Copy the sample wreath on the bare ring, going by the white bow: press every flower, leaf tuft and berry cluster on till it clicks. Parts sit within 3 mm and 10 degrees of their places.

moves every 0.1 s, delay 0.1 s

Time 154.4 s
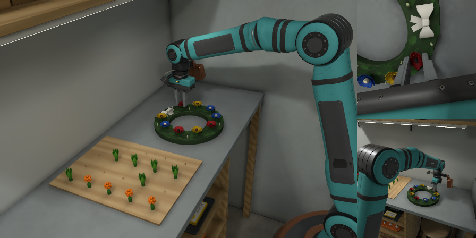C531 R496666557500600500416500554021

R500506499500500500490
R501503499499500500490
R501502499499500500491
R501502499500500500491
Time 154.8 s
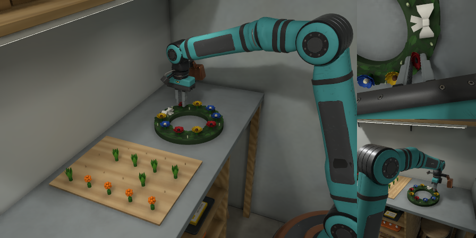C531 R496666557500600500416500554017

R501502499500500500491
hold
hold
R501499499
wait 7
R501499499500500500527
hold
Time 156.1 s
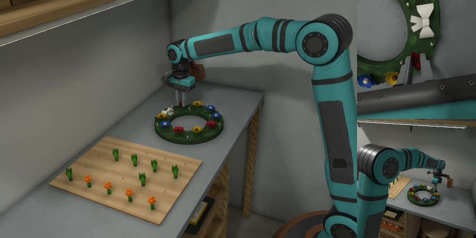C531 R496666557500600500416500554016

hold
hold
hold
R500494499
R500488499
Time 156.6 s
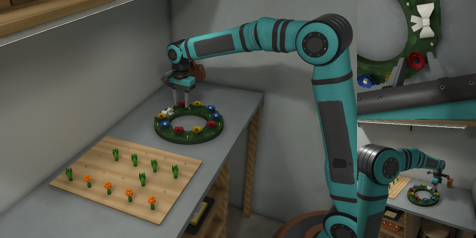C531 R496666557500600500416500554043

R497477495
R493464488
R483462475500499500500
R473468460500498500500
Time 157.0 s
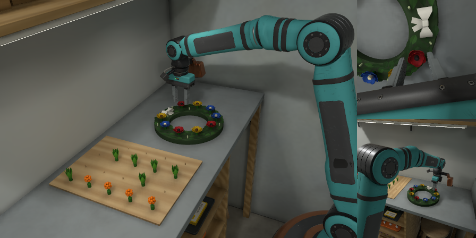C531 R495659555500600500416500554043

R464479447500497500500
R459488440500496500495
R458493436500496500500
R457496436500496500500
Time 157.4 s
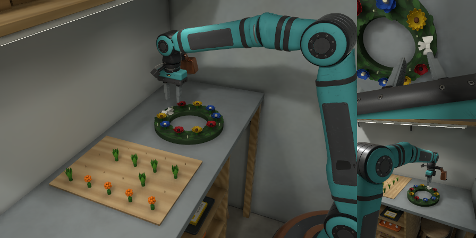C531 R486653542500600500415500552038

R457498435500496500500
R456499435500496500500
R456499435499496500500
R457499436499496501500
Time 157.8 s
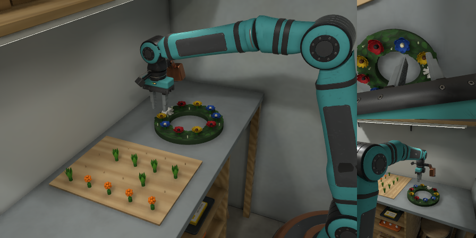C531 R474652521500600501413500549038

R457499436499496501500
R457498436499496501500
R457498436499496500500
R457499436499496500500
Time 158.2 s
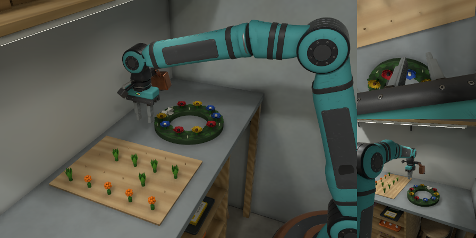C531 R460652499500600500410500544038

R457500436500496500500
R457499436500496501500
R457499436500496501500
R457500436499496501500
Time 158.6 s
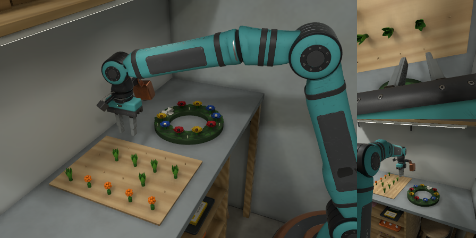C531 R449652481500600501409500541038

R457501436
R457504437499496500500
R459508439
R461512442499496500500
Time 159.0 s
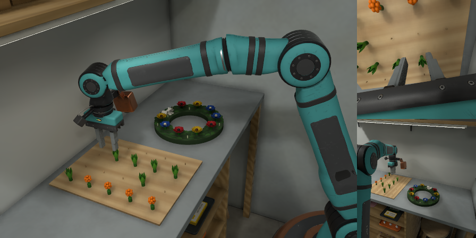C531 R436653461500600500407500538038

R467513451499497501500
R475512462
R484507476500498501500
hold
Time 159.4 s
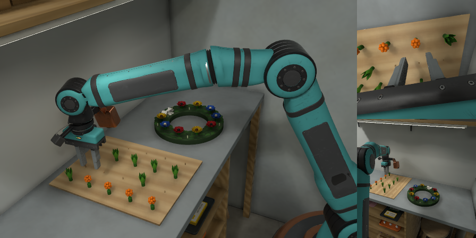C531 R426657443500600500406500534038

R497500494
hold
hold
hold
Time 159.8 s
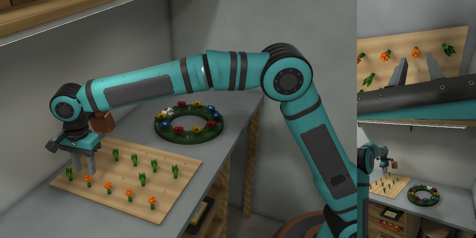C531 R424658441500600500406500533038

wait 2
R502498501
hold
R502498502
R502498501
hold
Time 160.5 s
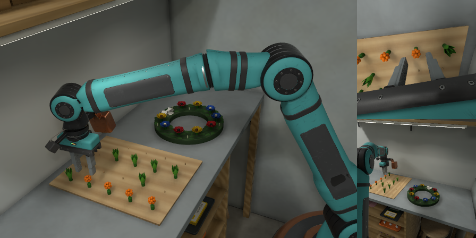C531 R424658441500600500406500533038

hold
R502503500
R502508500
R501515500
R501518499
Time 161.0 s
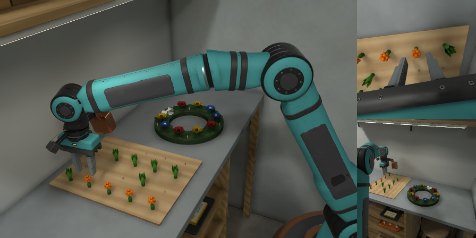C531 R424659441500600500406500533038

R501517499
R501513500
hold
hold
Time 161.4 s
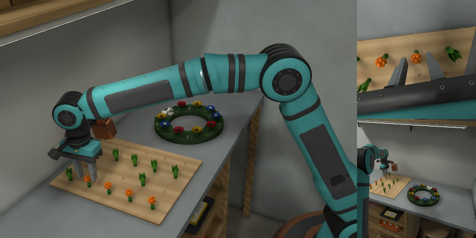C531 R424664441500600500406500533038

R502500500
R502499500500500500462
hold
hold
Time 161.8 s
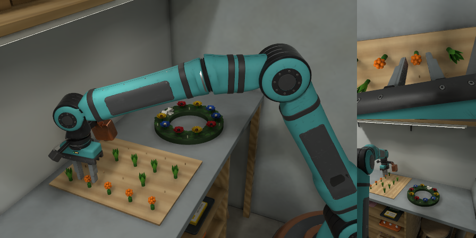C531 R424666441500600500406500533038

hold
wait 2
R501494500
R501487500
R501476500
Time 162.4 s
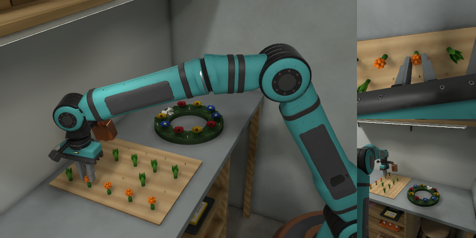C531 R424665441500600500406500533020

R502465501
R507455509500501500500
R514451519499502500500
R524457535499503500500
